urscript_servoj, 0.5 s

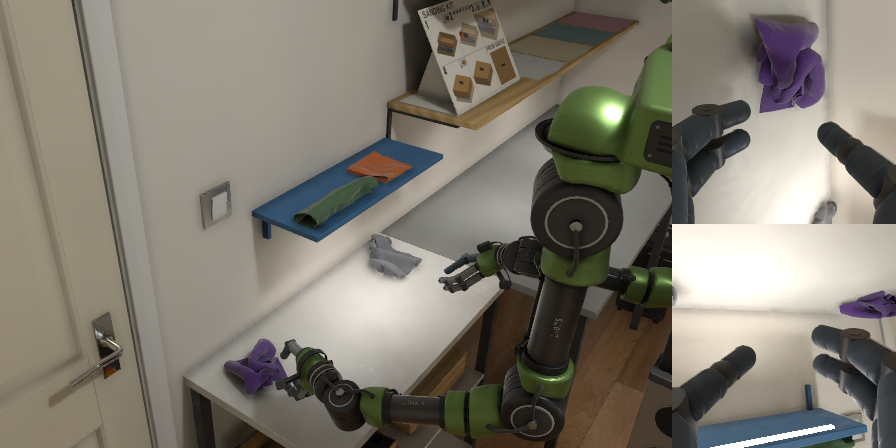R joints -23 -29 126 -51 -54 -55, 455 -133 182, 74 33 -58, -41 91 -1, 40, tips 0 -29 146, 12 28 146, -12 28 146. L joints 23 -6 84 -73 44 -114, 591 286 90, 76 -21 -61, 57 -24 79, 48, tips 0 33 146, 12 -32 147, -12 -32 147. Torso joints 715. Camera -189 1071 1093, 55 -67 -50, -76 -64 1
servoj([-0.4089, -0.5088, 2.1906, -0.8975, -0.9465, -0.9581]) # right
rq_move(174) # right
set_thumb([0.000, -0.029, 0.146]) # right
set_index([0.012, 0.028, 0.146]) # right
set_middle([-0.012, 0.028, 0.146]) # right
servoj([0.4067, -0.1029, 1.4605, -1.2785, 0.7627, -1.9913]) # left
rq_move(158) # left
set_thumb([0.000, 0.033, 0.146]) # left
set_index([0.012, -0.032, 0.147]) # left
set_middle([-0.012, -0.032, 0.147]) # left
set_torso([0.715])

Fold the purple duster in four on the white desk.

servoj([-0.6351, -0.4652, 2.0936, -0.9781, -1.1026, -0.6435]) # right
set_thumb([0.000, -0.029, 0.145]) # right
set_index([0.012, 0.027, 0.146]) # right
servoj([0.6047, 0.1507, 1.1067, -1.3858, 1.0761, -1.9328]) # left
rq_move(156) # left
set_thumb([0.000, 0.034, 0.146]) # left
set_middle([-0.012, -0.033, 0.147]) # left
